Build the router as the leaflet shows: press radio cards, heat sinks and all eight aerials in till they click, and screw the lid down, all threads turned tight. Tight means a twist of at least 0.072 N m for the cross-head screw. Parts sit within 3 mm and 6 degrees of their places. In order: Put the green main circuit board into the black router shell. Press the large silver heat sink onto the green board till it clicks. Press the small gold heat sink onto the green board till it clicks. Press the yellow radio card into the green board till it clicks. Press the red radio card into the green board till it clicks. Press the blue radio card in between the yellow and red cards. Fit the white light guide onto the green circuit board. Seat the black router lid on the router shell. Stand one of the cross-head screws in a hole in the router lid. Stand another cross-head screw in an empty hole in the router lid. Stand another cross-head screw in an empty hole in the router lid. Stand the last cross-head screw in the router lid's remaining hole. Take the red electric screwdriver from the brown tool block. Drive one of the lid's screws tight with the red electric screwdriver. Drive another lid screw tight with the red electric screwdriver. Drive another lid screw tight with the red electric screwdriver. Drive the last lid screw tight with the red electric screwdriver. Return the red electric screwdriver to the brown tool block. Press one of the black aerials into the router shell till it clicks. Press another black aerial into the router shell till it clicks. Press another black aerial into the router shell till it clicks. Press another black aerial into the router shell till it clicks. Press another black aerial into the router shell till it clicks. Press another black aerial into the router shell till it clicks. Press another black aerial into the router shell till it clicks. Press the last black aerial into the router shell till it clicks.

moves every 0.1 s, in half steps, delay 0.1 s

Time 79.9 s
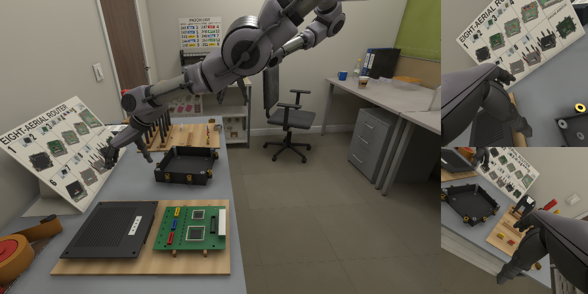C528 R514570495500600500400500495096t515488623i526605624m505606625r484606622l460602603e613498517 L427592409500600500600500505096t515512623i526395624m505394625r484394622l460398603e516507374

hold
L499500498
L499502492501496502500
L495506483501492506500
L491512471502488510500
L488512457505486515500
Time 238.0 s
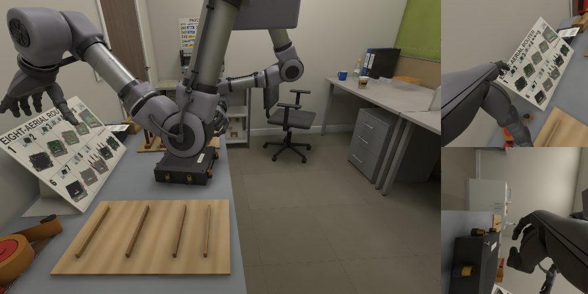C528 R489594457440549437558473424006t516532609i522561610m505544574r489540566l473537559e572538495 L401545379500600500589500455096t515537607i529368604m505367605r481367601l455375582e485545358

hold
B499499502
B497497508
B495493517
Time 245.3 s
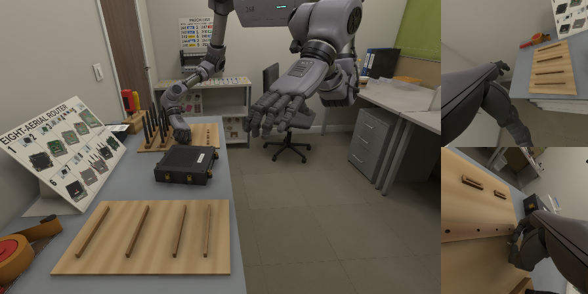C528 R452620490480596478574500433000t516537608i522555609m505544570r489540561l473538556e493538565 L535545362500600500582500558096t515537607i529368604m505367605r481367601l455375582e592545427

Rt500497500i500503500
Ri500504500
hold
hold
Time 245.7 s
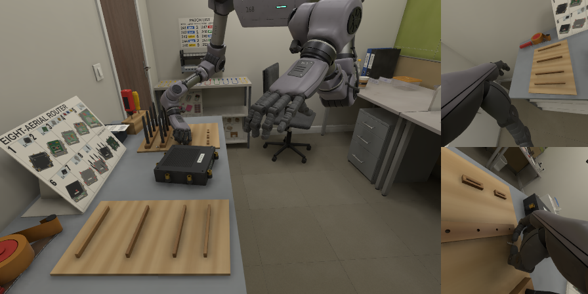C528 R452620490480596478574500433003t515534608i522559609m505544570r489540562l473538556e493538565 L535545362500600500582500558096t515537607i529368604m505367605r481367601l455375582e592545427

hold
R500502504
R500502511502500501500
hold
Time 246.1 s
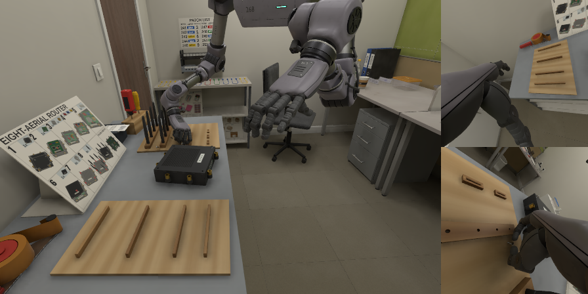C528 R452620490480596478574500433003t515534608i522560609m505544570r489540562l473538556e493538566 L535545362500600500582500558096t515537607i529368604m505367605r481367601l455375582e592545427

R502502505t500502500m500500504r500500504l500500504
R502504501t500506500i500496500
Rr500500504l500500503
Ri500496501
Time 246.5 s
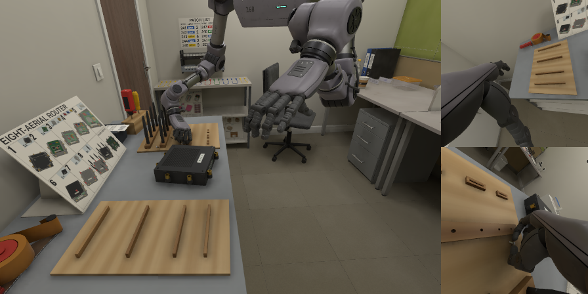C528 R452620491480596479574501433000t515537608i522559609m505544573r489540565l473538559e493538566 L535545362500600500582500558096t515537607i529368604m505367605r481367601l455375582e592545427

Rt500503500i500496500m500500501
Rt500503500i500495500
Rt500499499i500499499
R498506504t501502498i500497498m500500498r500500498l500500498
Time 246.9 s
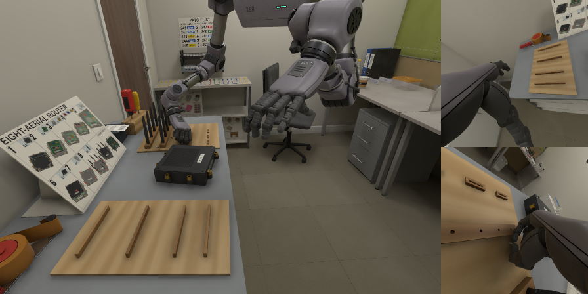C528 R452620491480596479574500433000t515539609i522556610m505544574r489540566l473538560e493538566 L535545362500600500582500558096t515537607i529368604m505367605r481367601l455375582e592545427

Rm500500497r500500497
R500500500500500500500t501503498i500496498m500500497l500500497
Ri500496499m500500497r500500497
Rm500500497r500500497l500500498
